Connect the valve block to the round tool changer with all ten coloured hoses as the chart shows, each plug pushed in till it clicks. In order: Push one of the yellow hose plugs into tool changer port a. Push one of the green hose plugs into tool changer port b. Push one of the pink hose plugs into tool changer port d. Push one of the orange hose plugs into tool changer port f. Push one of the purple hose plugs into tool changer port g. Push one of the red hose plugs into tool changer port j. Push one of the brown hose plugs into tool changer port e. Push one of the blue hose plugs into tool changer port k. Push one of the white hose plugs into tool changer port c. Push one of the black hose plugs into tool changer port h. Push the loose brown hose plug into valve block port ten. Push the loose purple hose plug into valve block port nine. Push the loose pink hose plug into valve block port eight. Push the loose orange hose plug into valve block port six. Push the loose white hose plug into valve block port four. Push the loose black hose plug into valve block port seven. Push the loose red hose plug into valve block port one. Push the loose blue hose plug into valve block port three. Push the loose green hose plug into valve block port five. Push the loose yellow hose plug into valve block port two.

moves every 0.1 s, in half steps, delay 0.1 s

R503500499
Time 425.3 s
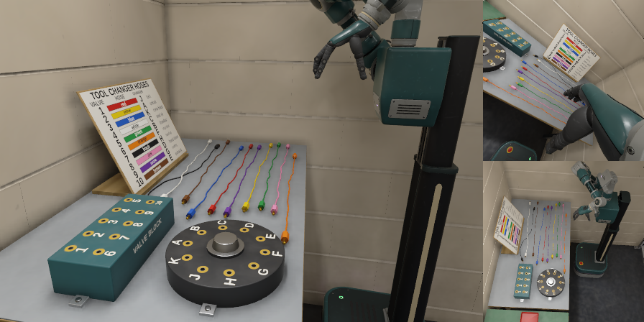C519 R566519476499600500403499523096t515488623i521606624m504606625r487607622l472604602e569459550

B501502503
B502506512
B505513524
B507520537
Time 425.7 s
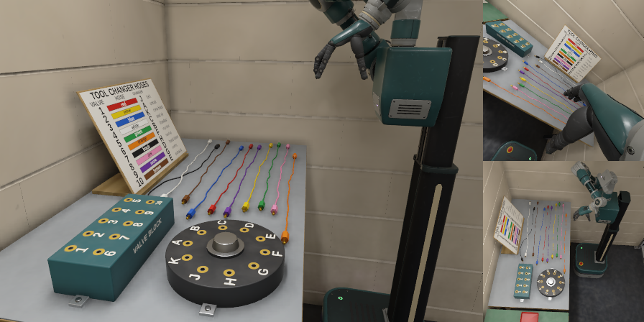C519 R566519473499600499402499520096t515488623i521606624m504606625r487607622l472604602e566459545

B509526547
B511530557
B512534564
B512538570
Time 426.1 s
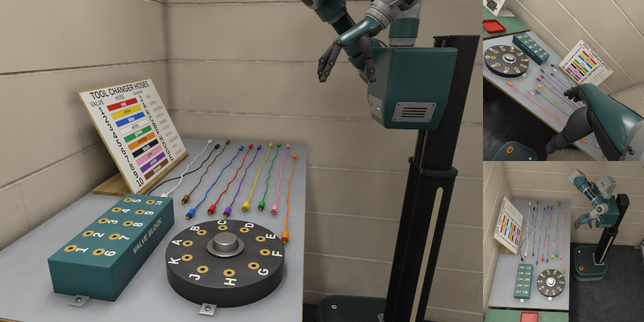C519 R565519453500600500400500506096t515488623i521606624m504606625r487607622l472604602e557459529

B512540574
B513541577
B513541578
B513541576
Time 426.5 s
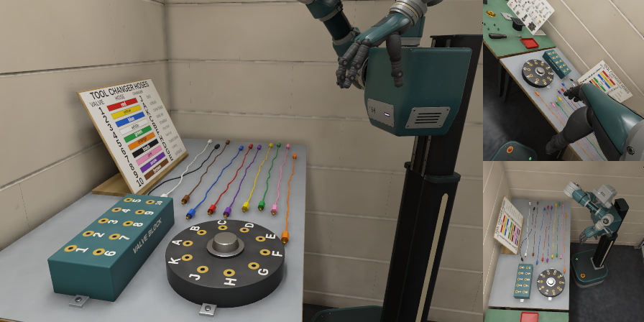C519 R571519423500600500401499483096t515488623i521606624m504606625r487607622l472604602e546459496

B513539572
B512536566
B510531559
B509526550
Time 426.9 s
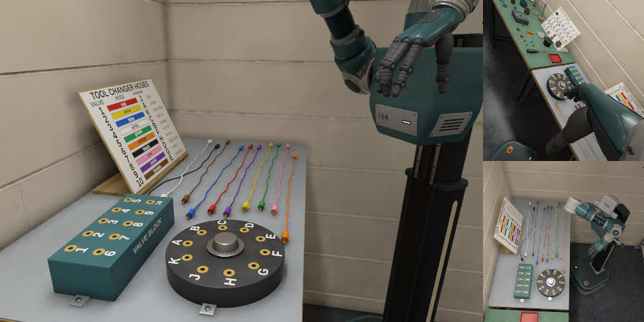C519 R582519396500600500407500463096t515488623i521606624m504606625r487607622l472604602e542459462

B508521540
B506515529
B503509517
hold
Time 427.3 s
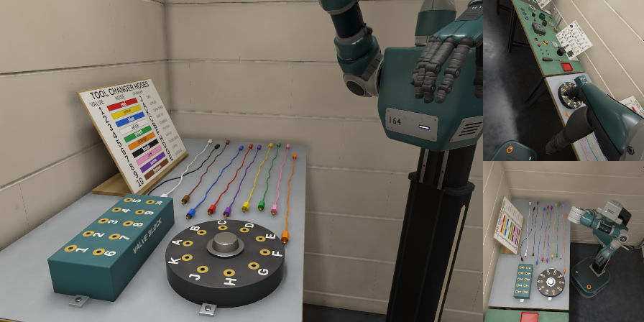C519 R590519383500600500412500452096t515488623i521606624m504606625r487607622l472604602e543459440

hold
hold
hold
hold
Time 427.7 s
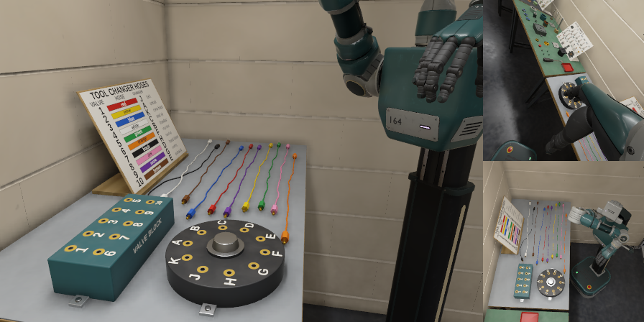C519 R590519384500600499412499452096t515488623i521606624m504606625r487607622l472604602e543459440

hold
hold
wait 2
Ri499500500m500490500r500497501
Ri497500500m500466493r500476499l501488505
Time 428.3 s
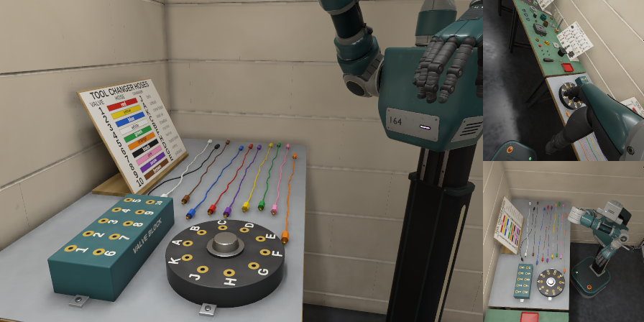C519 R590519383500600500412499452096t515488623i521606624m504604625r487606622l472604602e543459440

Ri495500500m501445471r501442481l504457504
Ri495500500m502452457r502441455l507438480
Rm501475462r502464451l505451456
Rr501490469l503479458
